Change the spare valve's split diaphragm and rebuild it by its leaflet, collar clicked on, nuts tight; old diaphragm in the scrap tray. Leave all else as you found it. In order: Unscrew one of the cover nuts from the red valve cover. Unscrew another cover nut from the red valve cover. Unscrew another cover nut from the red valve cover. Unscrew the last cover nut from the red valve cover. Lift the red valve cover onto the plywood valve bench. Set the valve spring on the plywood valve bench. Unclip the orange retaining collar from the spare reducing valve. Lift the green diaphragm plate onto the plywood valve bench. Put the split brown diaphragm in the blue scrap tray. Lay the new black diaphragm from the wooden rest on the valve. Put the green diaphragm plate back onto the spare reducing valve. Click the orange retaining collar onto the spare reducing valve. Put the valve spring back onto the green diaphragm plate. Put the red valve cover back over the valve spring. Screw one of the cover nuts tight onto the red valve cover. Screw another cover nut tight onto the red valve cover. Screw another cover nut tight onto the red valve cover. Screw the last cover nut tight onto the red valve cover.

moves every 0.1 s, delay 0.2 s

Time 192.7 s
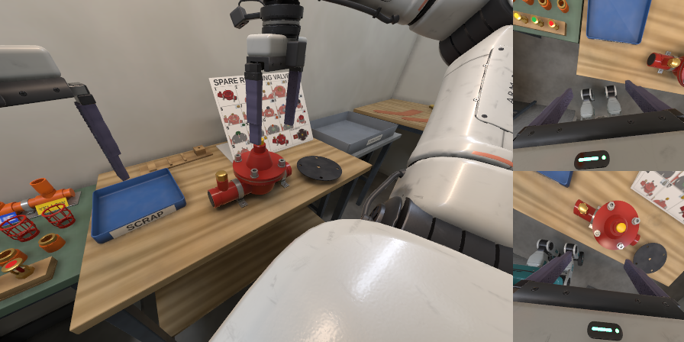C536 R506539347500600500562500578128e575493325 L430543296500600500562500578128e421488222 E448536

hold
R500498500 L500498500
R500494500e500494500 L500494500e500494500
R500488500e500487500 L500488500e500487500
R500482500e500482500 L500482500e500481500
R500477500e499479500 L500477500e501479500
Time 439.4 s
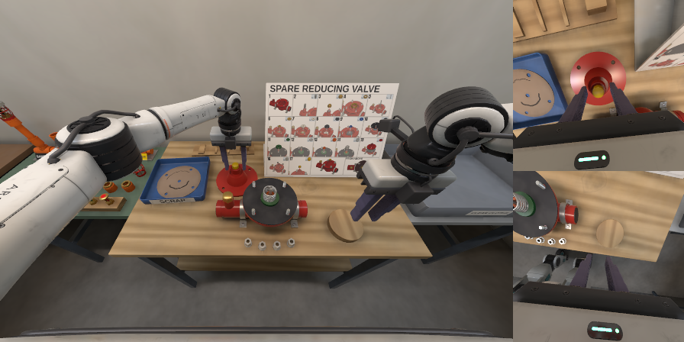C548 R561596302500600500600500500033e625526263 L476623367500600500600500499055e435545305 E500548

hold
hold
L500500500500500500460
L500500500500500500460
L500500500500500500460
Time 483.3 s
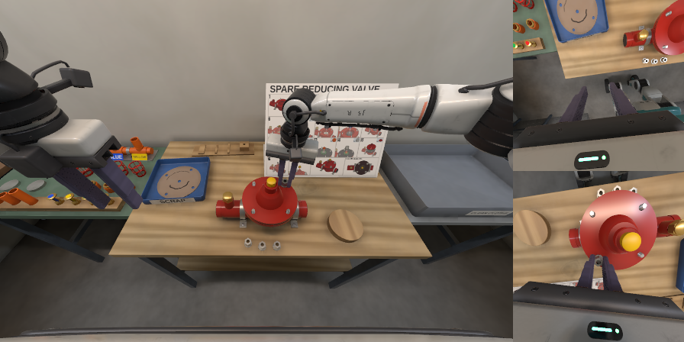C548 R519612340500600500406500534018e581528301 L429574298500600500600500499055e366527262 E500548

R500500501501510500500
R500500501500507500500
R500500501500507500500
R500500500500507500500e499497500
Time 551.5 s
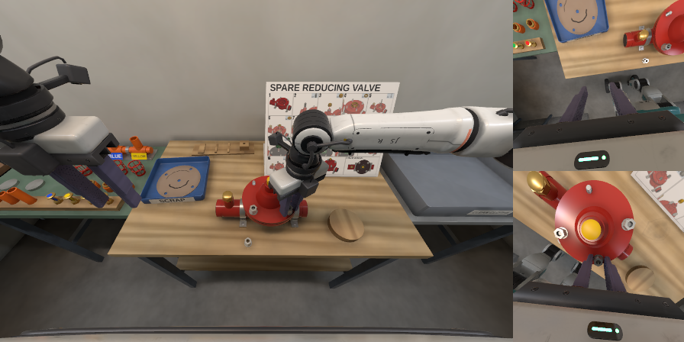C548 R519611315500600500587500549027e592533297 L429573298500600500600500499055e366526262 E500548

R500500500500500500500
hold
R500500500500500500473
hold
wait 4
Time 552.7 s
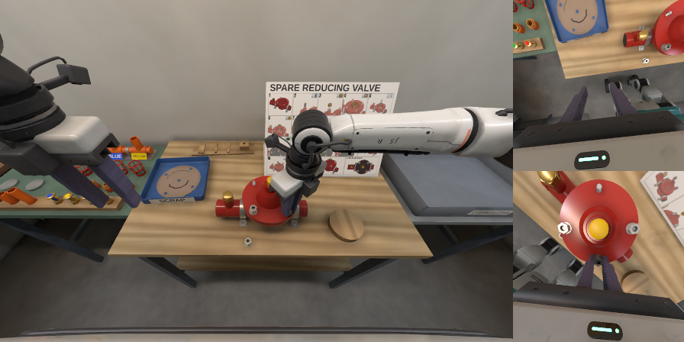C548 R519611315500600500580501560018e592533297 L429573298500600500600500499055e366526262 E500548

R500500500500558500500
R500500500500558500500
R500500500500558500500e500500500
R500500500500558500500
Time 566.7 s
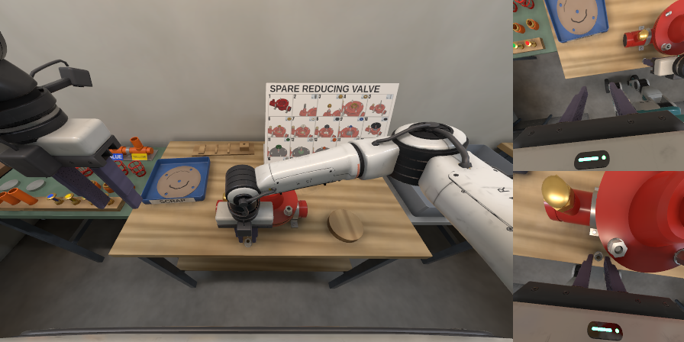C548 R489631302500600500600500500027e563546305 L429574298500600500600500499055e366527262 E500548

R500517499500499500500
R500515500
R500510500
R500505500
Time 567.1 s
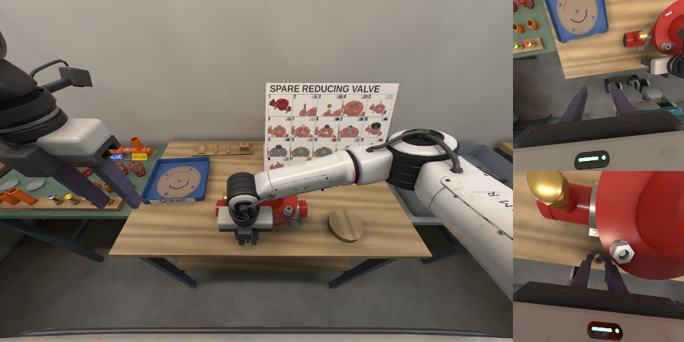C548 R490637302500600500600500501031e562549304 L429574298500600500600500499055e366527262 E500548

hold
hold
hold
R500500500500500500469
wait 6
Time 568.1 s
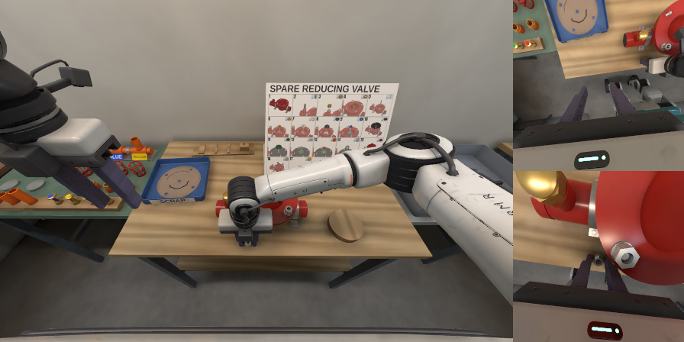C548 R489639302500600500600500501031e562551304 L429574298500600500600500499055e366527262 E500548

hold
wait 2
R500496500
R500488499
R500476499
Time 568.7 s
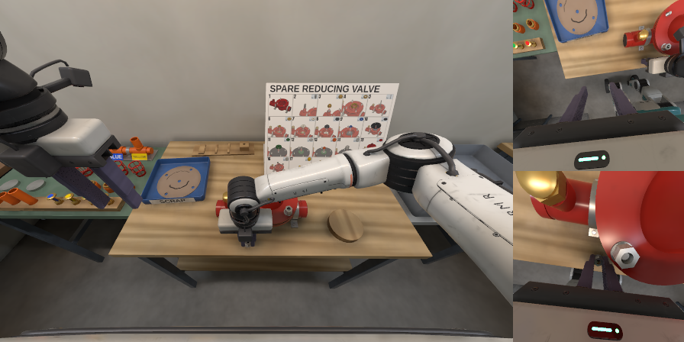C548 R489639302500600500600500501018e562551304 L429574298500600500600500499055e366527262 E500548

R500463498
R500453497
R500448497
R500450501500498500500
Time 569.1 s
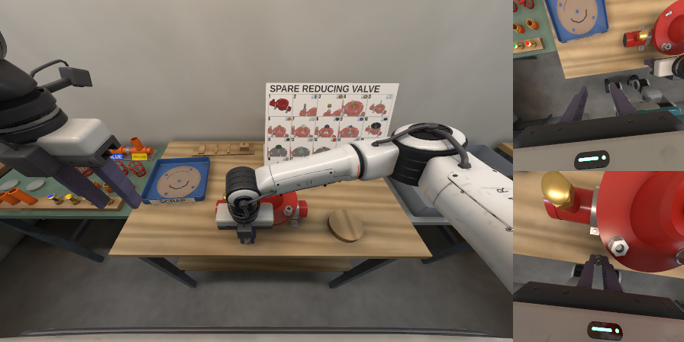C548 R489629301500600500600500501018e563545305 L429574298500600500600500499055e366527262 E500548

R499456508500495500500
R497467521499489500500
R495479535499482499500
R496489545500478499500
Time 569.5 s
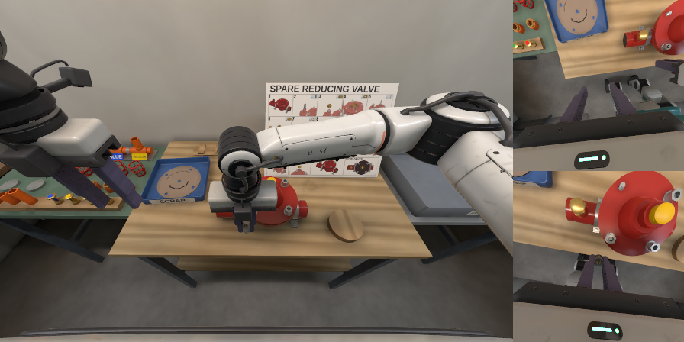C548 R489608302500600501600500504018e564534305 L429574298500600500600500499055e366527262 E500548

R497495548501476500500
R502499547501476501500
R507501544501475501500
R511503540501476500500
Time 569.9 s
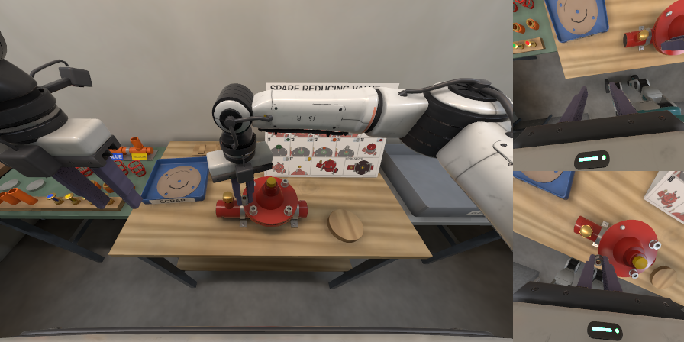C548 R488601320500600499594500534018e561532306 L429574298500600500600500499055e366527262 E500548

R513506533501479500500
R511510523501485500500
R507515513501491500500
R503517506
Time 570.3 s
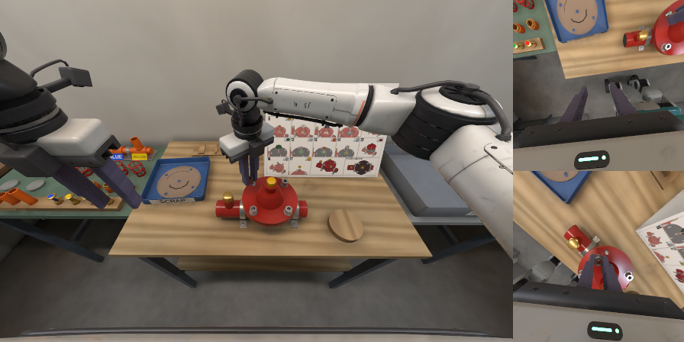C548 R492602336500600499577501564018e560533306 L429574298500600500600500499055e366527262 E500548

R501515502501499500500
R500511500
R500507499
R499504499
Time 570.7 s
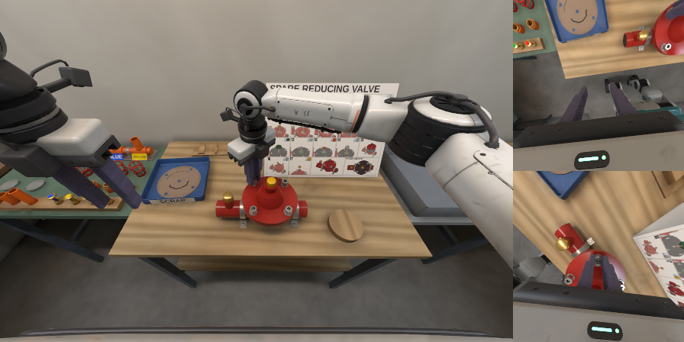C548 R494609340500600500571500570018e560537306 L429574298500600500600500499055e366527262 E500548

hold
hold
hold
R499503499500524500500
R499503499500548500500
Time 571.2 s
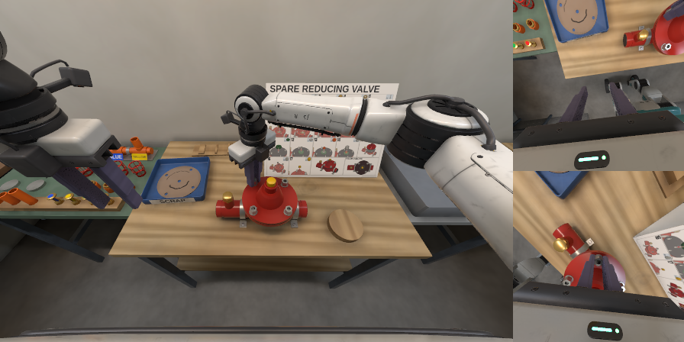C548 R494610340500600500571500570018e560537306 L429574298500600500600500499055e366527262 E500548

R499503499500557500500
R499503499500558500500
R499503499500558500500
R499503499500558501500
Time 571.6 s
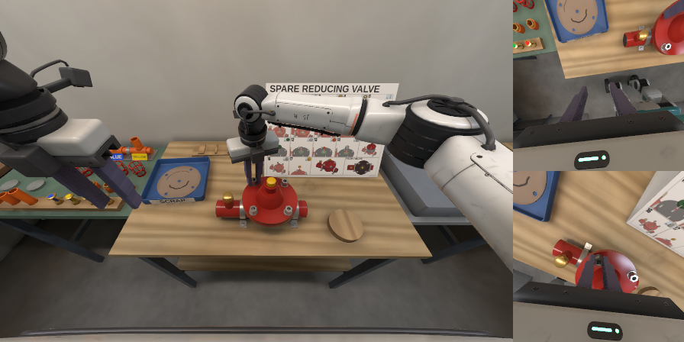C548 R494610340500600501598500522018e560537306 L429574298500600500600500499055e366527262 E500548

R499503499500558501500
R499503499500559500500
R499503499500559501500
R499503499500558501500e501499500
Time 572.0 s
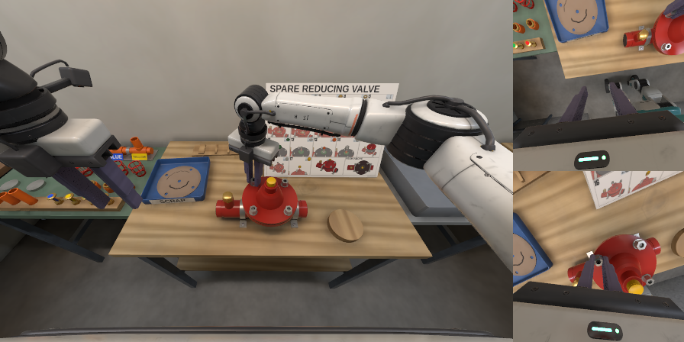C548 R494610340500600501586500450018e560538306 L429574298500600500600500499055e366527262 E500548

R499503499500558501500
R499503499500558501500
R499503499500559501500
R499503499500559501500
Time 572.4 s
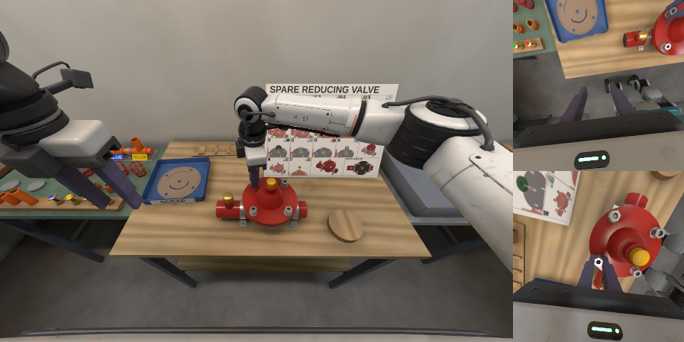C548 R494611340500600500507500400018e560538306 L429574298500600500600500499055e366527262 E500548

R499503500500558501500
R499503500500558501500
R499503500500558501500
R499503500500559500500
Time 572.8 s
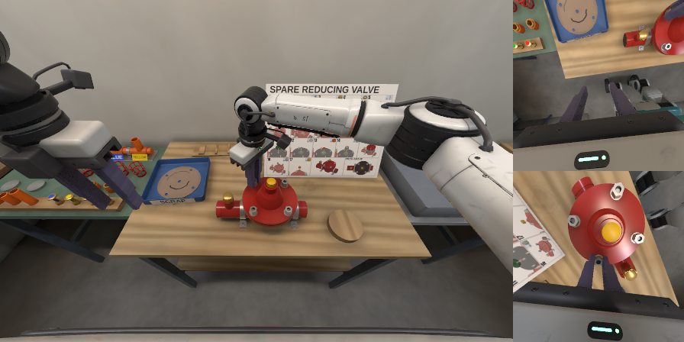C548 R494611340500600500429500430018e560538306 L429574298500600500600500499055e366527262 E500548

R499503500500559500500
R499503500501558501500e500498501
R499503500501558500500
R499503500500559500500
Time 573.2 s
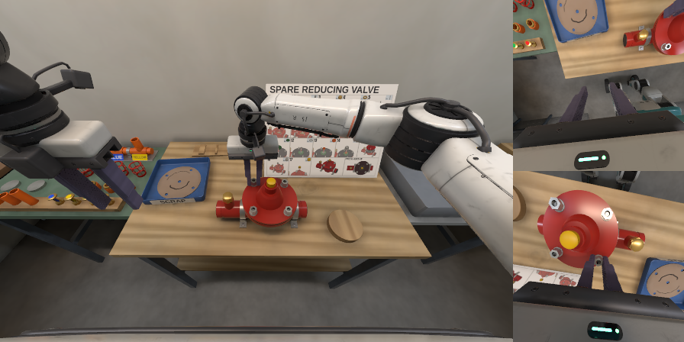C548 R494611340500600500400500509018e560539306 L429574298500600500600500499055e366527262 E500548

R499503500500559500500
R499503500500558500500
R499503500500558501500
R499503500500554500500
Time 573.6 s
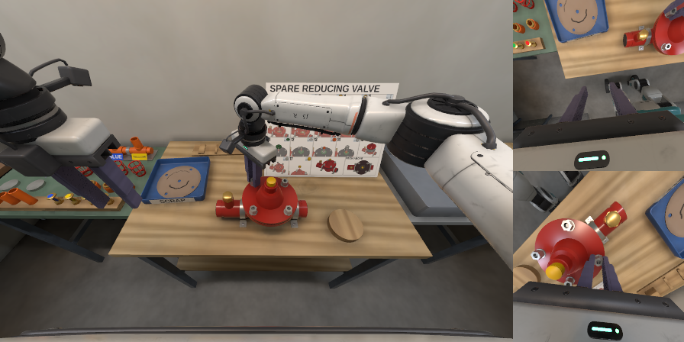C548 R494610340500600500442500581018e560537306 L429573298500600500600500499055e366527262 E500548

R499503499500535500500
hold
hold
hold
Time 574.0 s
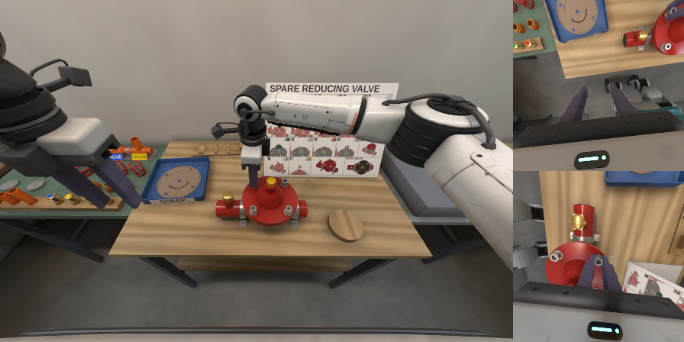C548 R494610340500600500509500600018e560537306 L429573298500600500600500499055e366527262 E500548

R500500500
hold
hold
hold
R500500500500500500510
R500500500500500500509
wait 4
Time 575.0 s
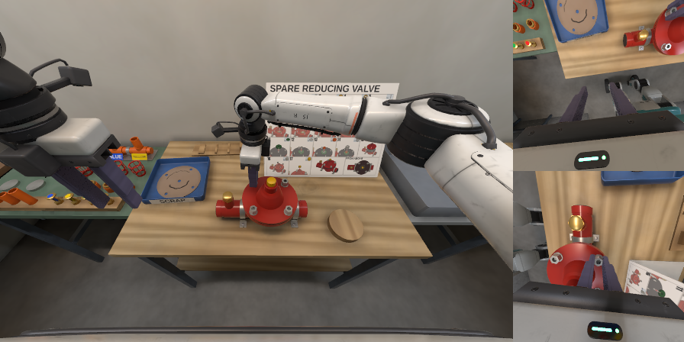C548 R494610340500600500511500599018e560537306 L429573298500600500600500499055e366527262 E500548

R500501500500491500500
R500502500500469500500
R499502500500450500500
R499501499500443500500
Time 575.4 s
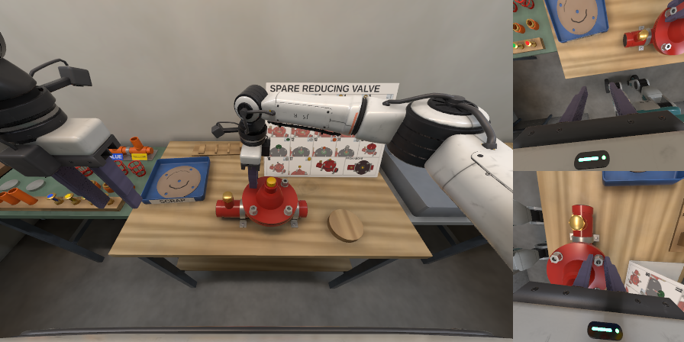C548 R494611340500600500506500600027e560537306 L429573298500600500600500499055e366527262 E500548

R500500499500442500500
R500500500500442500500
R500500500500442500500
R500500500500442500500
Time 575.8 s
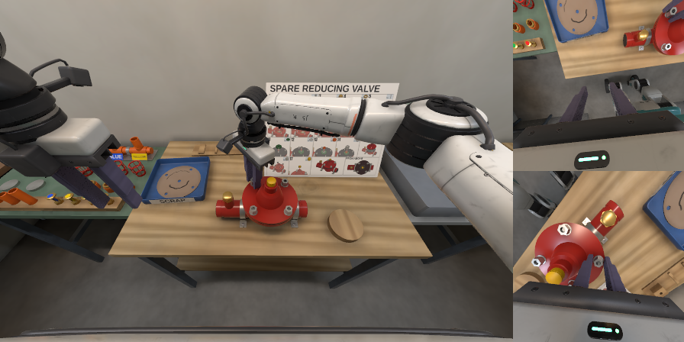C548 R494611340500600500433500574027e560537306 L429574298500600500600500499055e366527262 E500548

R500500500500442500500
R500500500500442500500
R500500500500441500500
R500500500500441500500
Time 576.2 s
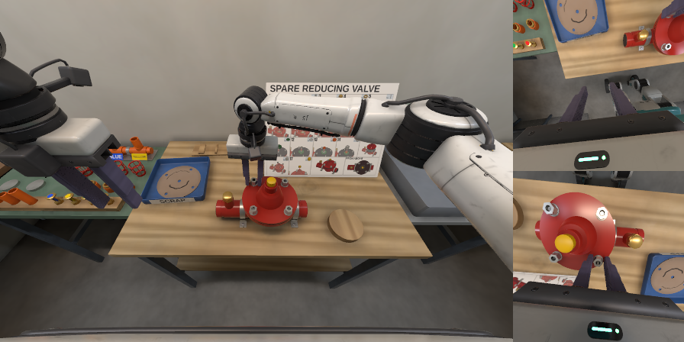C548 R494611340500600500400500497027e560537306 L429574298500600500600500499055e366527262 E500548

R500500500500442500500
R500500500500442500500
R500500500500442500500
R500500500500442500500
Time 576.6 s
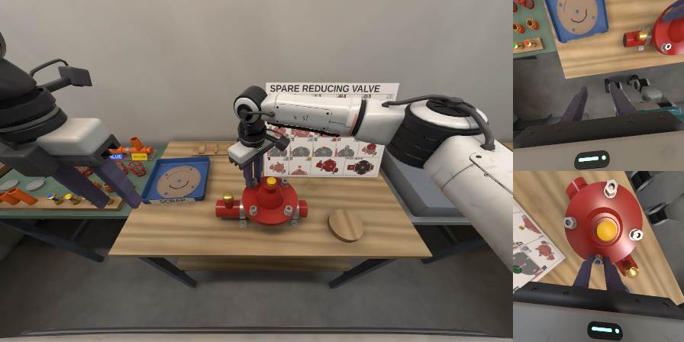C548 R494611340500600500439500421027e560537306 L429574298500600500600500499055e366527262 E500548

R500500500500442500500
R500500500500442500500
R500500500500442500500
R500500500500442500500
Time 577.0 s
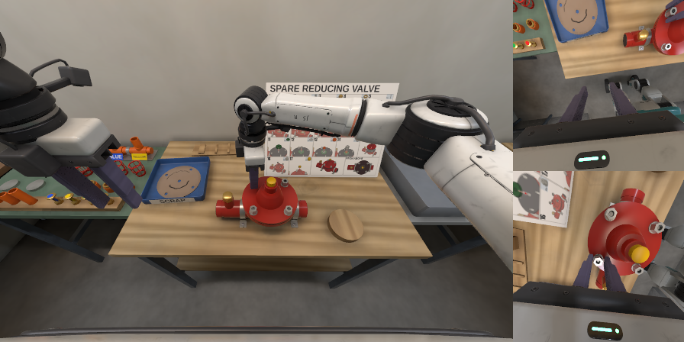C548 R494611340500600500521500402027e560537306 L429574298500600500600500499055e366527262 E500548

R500500500500441500500
R500500500500441499500
R500500500500442499500
R500500500500442500500
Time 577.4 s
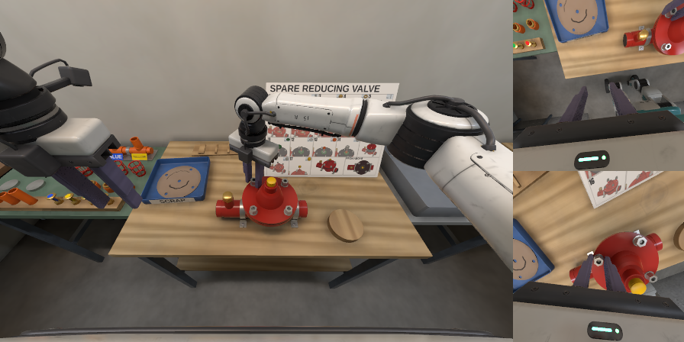C548 R494611340500600500588501453027e561538306 L429574298500600500600500499055e366527262 E500548

R500500500500451500500
R500500500500473500500
hold
hold
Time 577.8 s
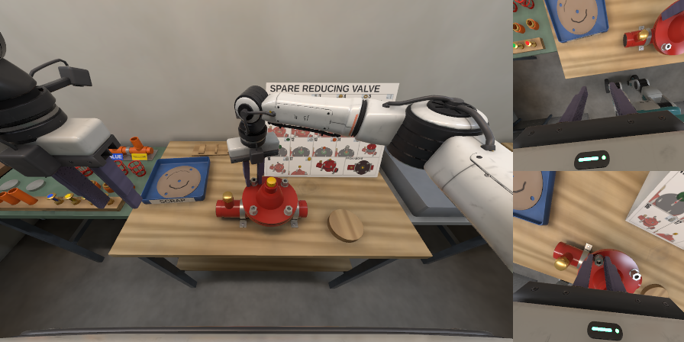C548 R494611340500600500594500533027e560538306 L429574298500600500600500499055e366527262 E500548

R500500500500500500473
hold
hold
hold
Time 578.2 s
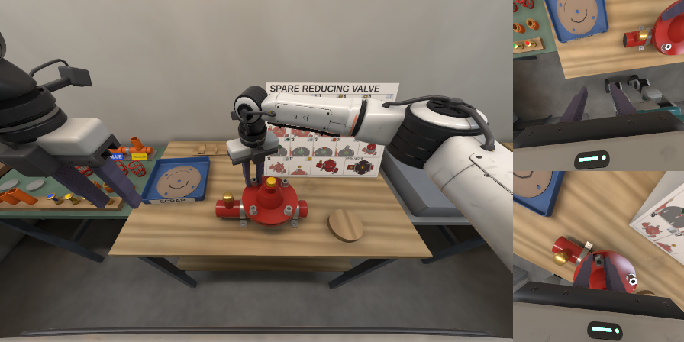C548 R494611340500600500592500540027e560538306 L429574298500600500600500499055e366527262 E500548

R499500500500502500500
R499500500500520500500
R499500500500543500500
R499500500500555500500
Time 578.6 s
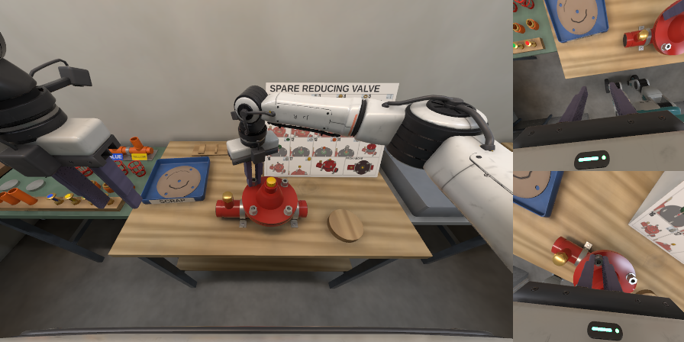C548 R494611340500600500593500536018e560538306 L429574298500600500600500499055e366527262 E500548

R499500500500558501500
R499500500500558501500
R499500500500558500500
R499500500500558500500
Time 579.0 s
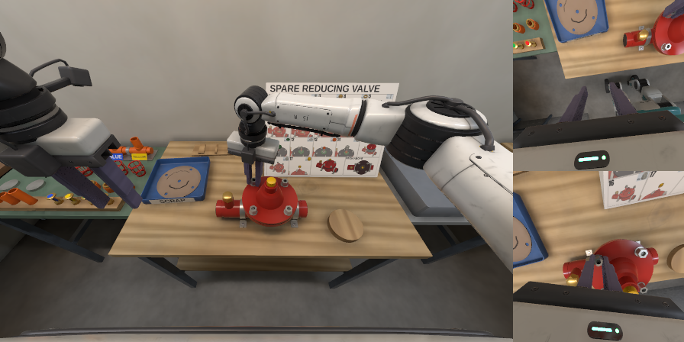C548 R494611340500600500590500457018e560538306 L429574298500600500600500499055e366527262 E500548

R499500500500559501500
R499500500500559500500
R499500499500558500500
R499500499500558501500e502498500
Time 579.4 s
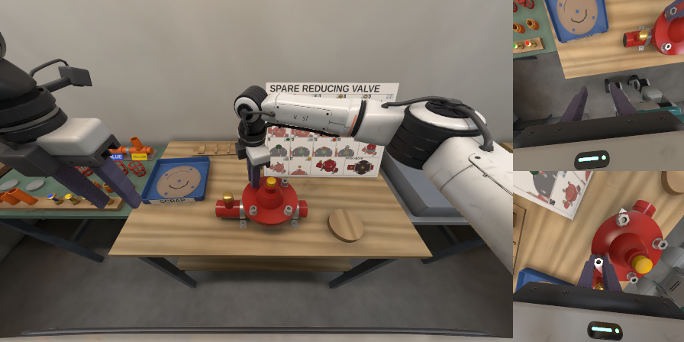C548 R494611340500600500525500403018e560538306 L429574298500600500600500499055e366527262 E500548

R499500499500558500500
R499500499500558500500
R499500499501558501500
R499500499500558500500
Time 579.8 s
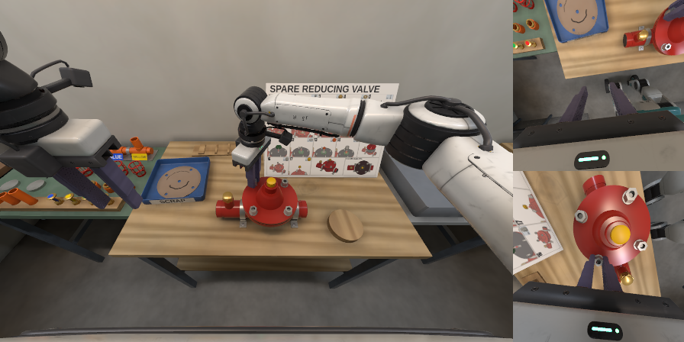C548 R494611340500600500442500419018e560538306 L429574298500600500600500499055e366527262 E500548

R499500499500558500500
R499500499500558500500
R499500499500559500500
R499500499500559500500
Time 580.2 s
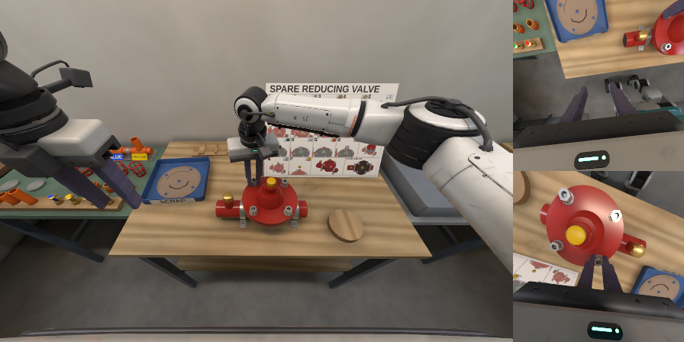C548 R494611340500600500400500492018e560538306 L429574298500600500600500499055e366527262 E500548

R499500499500558500500
R499500499500558500500
R499500499500558500500
R499500499500558500500
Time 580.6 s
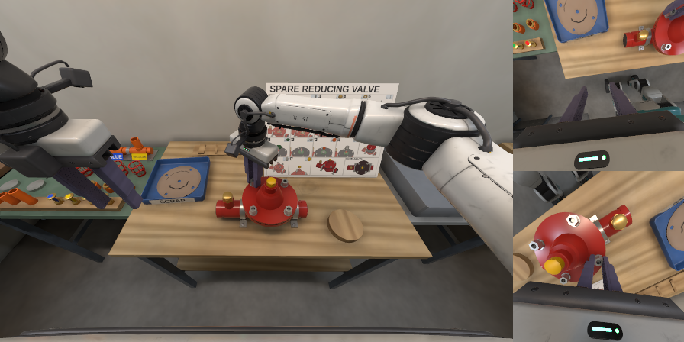C548 R494611340500600500430500571018e560538306 L429574298500600500600500499055e366527262 E500548

R499500499500557500500e500498500
R499500499500539500500
R499500499500515500500
hold
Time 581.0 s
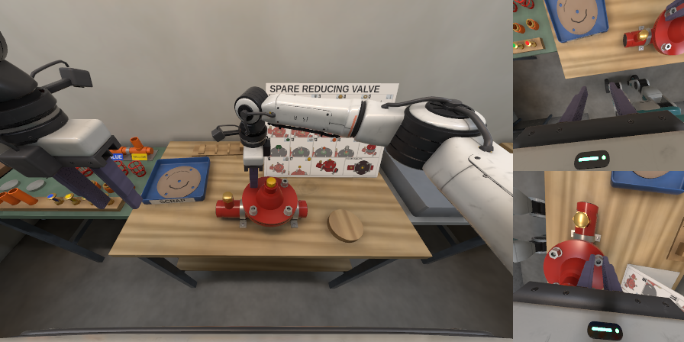C548 R494611340500600500506500600018e560538306 L429574298500600500600500499055e366527262 E500548

R499500499500500500500
hold
R499500499500500500510
R499500499500499500509
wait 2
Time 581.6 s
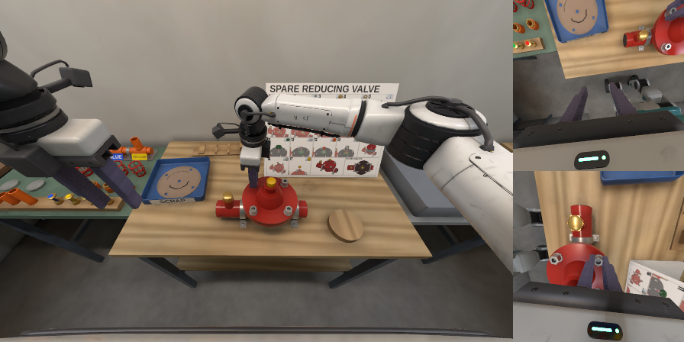C548 R494611340500600500512500599018e560538306 L429574298500600500600500499055e366527262 E500548

R500500500500498500500
R501500501500481500500
R501500501500458500500
R500500500500445500500
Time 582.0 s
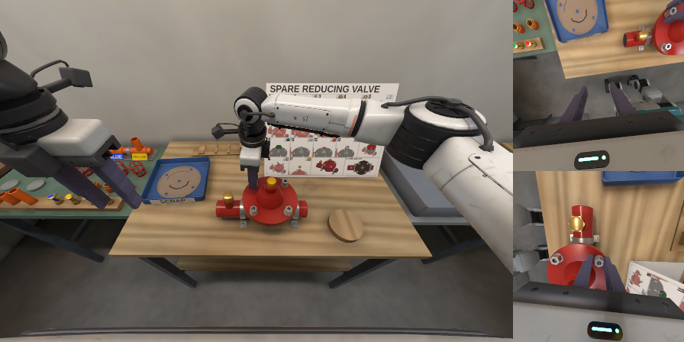C548 R494611340500600500511500599027e560538306 L429574298500600500600500499055e366527262 E500548

R500500500500442500500
R500500500501441500500
R500500500501441500500
R500500500500442500500
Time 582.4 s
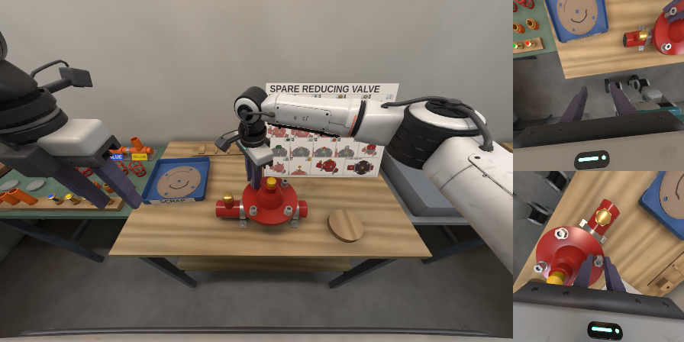C548 R494611340500600500442500581027e560538306 L429574298500600500600500499055e366527262 E500548

R500500500500442500500
R500500500500442500500
R500500500500442500500
R500500500500442500500
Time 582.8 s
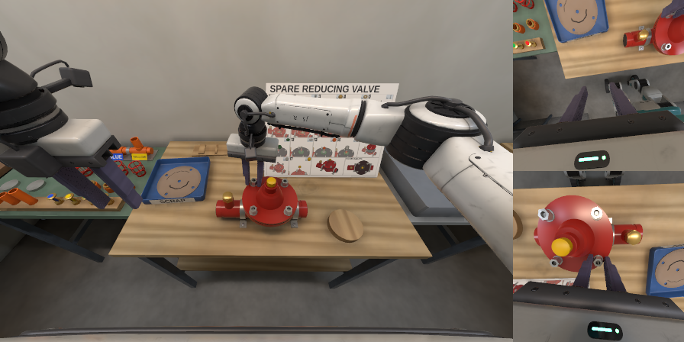C548 R494611340500600500400500507027e560538306 L429574298500600500600500499055e366527262 E500548

R500500500500442500500
R500500500500442500500
R500500500500442500500
R500500500500441500500
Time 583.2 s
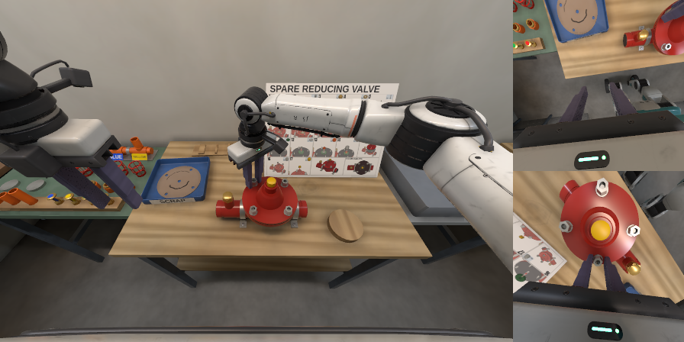C548 R494611340500600500430500428027e560538306 L429574298500600500600500499055e366527262 E500548

R500500500500441500500
R500500500500442500500
R500500500500442500500
R500500500500442500500
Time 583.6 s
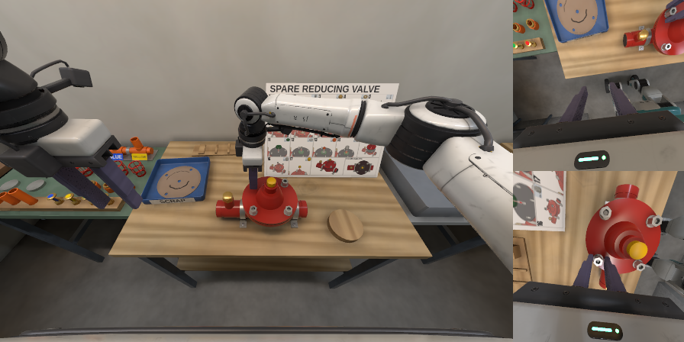C548 R494611340500600500511500401027e560538306 L429574298500600500600500499055e366527262 E500548

R500500500500442500500
R500500500500442500500
R500500500500442500500
R500500500500442500500
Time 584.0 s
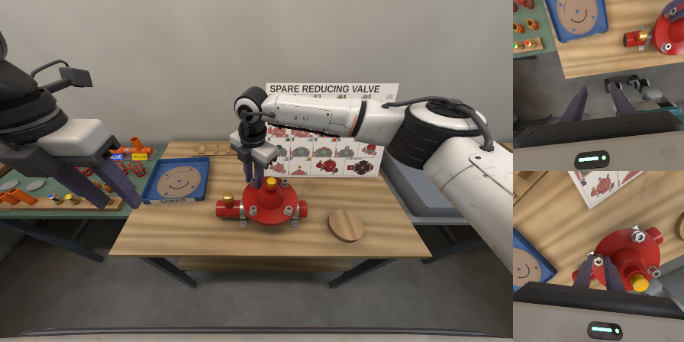C548 R494611340500600500583500444027e560538306 L429574298500600500600500499055e366527262 E500548

R500500500500443500500
R500500500500461500500
R500500500500484500500
hold
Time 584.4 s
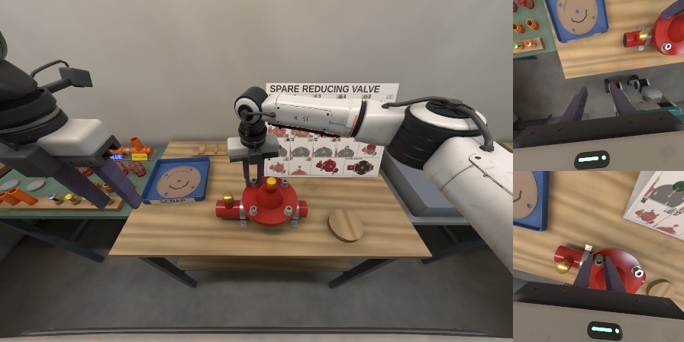C548 R494611340500600500599500516027e560538306 L429574298500600500600500499055e366527262 E500548

hold
R500500500500501500473
hold
hold
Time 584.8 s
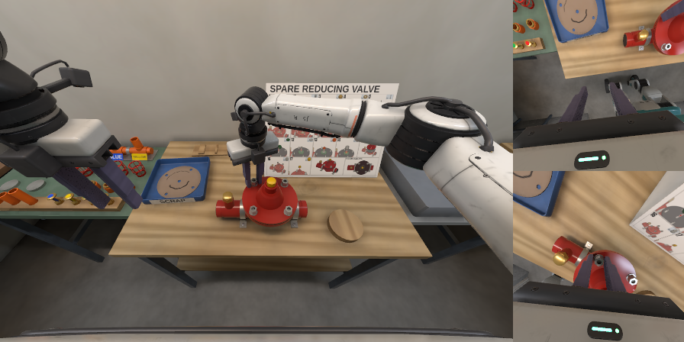C548 R494611340500600500592500540027e561538306 L429574298500600500600500499055e366527262 E500548

hold
R499500500
hold
R499500500500501500500
R499500500500519500500
R499500500500542500500
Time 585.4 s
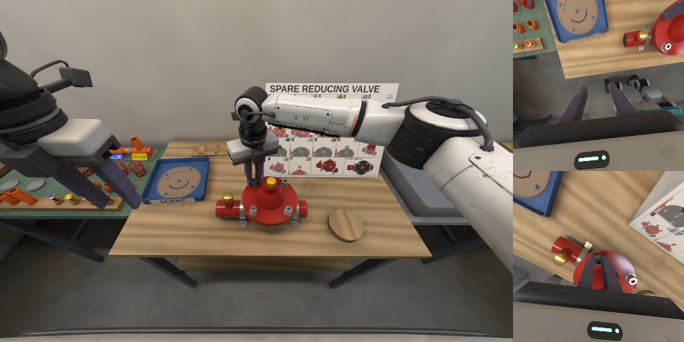C548 R494611340500600500592500539018e560538306 L429574298500600500600500499055e366527262 E500548

R499500500500555500500
R499500500500559500500
R499500500500559500500
R499500500500558500500
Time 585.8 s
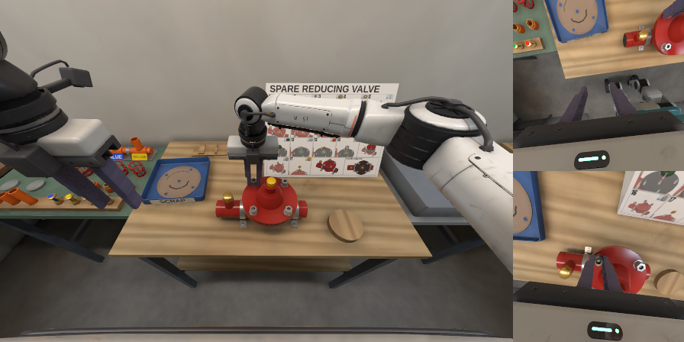C548 R494611340500600500599500489018e560538306 L429574298500600500600500499055e366527262 E500548

R499500500500558500500
R500500500500558500500
R500500500500558500500
R500500500500559500500
